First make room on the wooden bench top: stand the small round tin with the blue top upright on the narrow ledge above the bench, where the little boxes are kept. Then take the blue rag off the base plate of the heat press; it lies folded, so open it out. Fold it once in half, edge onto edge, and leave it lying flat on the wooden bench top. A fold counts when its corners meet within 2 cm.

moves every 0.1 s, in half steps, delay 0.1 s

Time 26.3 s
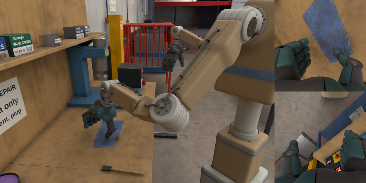C522 R574591607501600500423501437156t500404681i543593684m514593684r486593684l457593684e632548552 L451631454470593522578537449086t500562680i543450683m514450683r486450683l457450683e525568377

L523484531491468478500t500492500
L523490531490466475500t500493500
L521488530489464477500t500495500
L522488528491466478500
L521490526492468479500
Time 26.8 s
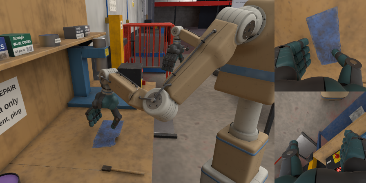C522 R574591607501600500423500437156t500404681i543593684m514593684r486593684l457593684e632548552 L456628462486599506596515476079t500555681i543450683m514450683r486450683l457450683e521570396

L516492521493476483500
L511492514494484490500
L508494506498492495500
hold
hold
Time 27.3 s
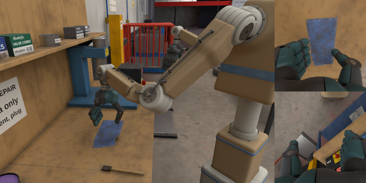C522 R574591607501600500423500437156t500404681i543593684m514593684r486593684l457593684e633548552 L459627466495600501599505489078t500554681i543450683m514450683r486450683l457450683e518569404

hold
L502510501500498500500
L500526500499498497500
L500534500500498496500
L502534501
